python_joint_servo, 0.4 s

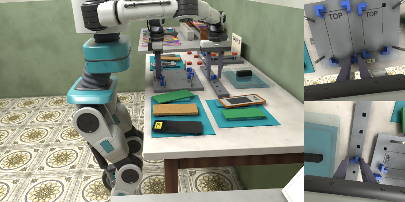R joints 94 7 -108 69 -80 75 149, 522 -20 30, 0 0 -100, -100 -2 0, 38. L joints 112 9 -120 128 -87 56 113, 264 35 30, 0 0 -100, 1 -100 0, 23. Torso joints 346. Base. Camera 247 -1225 437, -2 92 -40, 100 0 -5
right.servo_j([1.633, 0.131, -1.876, 1.206, -1.398, 1.315, 2.595])
right.gripper.move(0.038)
left.servo_j([1.963, 0.158, -2.102, 2.237, -1.523, 0.978, 1.969])
left.gripper.move(0.023)
torso.move(0.346)
base.move(0.000, 0.000, 0.000)

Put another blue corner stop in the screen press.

right.gripper.move(0.019)
left.servo_j([1.962, 0.157, -2.104, 2.237, -1.526, 0.976, 1.971])
left.gripper.move(0.038)
